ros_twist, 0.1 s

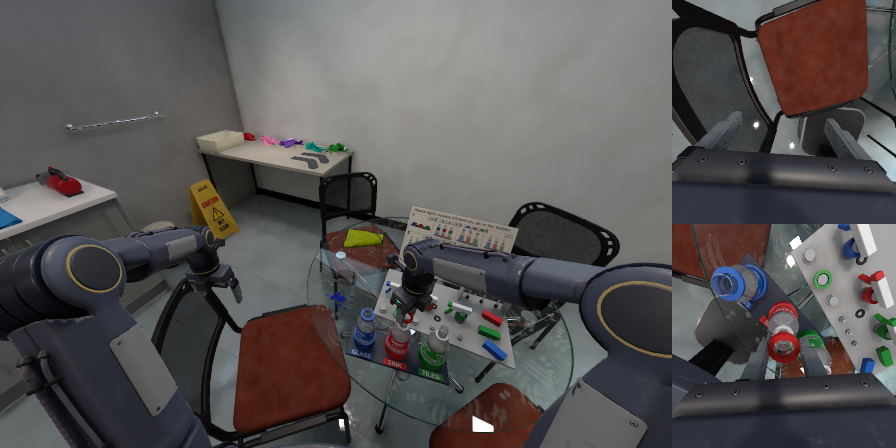R 448 -133 194, 0 0 -100, 68 -73 1, 39. L 445 422 182, 0 0 -100, 0 -100 0, 110. Base. Camera 60 13 759, 81 11 -57, 13 -99 0

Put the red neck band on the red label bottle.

right_twist: {linear: {x: -0.001, y: 0.001, z: -0.023}, angular: {x: 0.00, y: 0.00, z: 0.00}}
right_gripper: {position: 0.034}
left_twist: {linear: {x: 0.000, y: 0.000, z: 0.000}, angular: {x: 0.00, y: 0.00, z: 0.00}}
left_gripper: {position: 0.110}
cmd_vel: {linear: {x: 0.000, y: 0.000}, angular: {z: 0.00}}
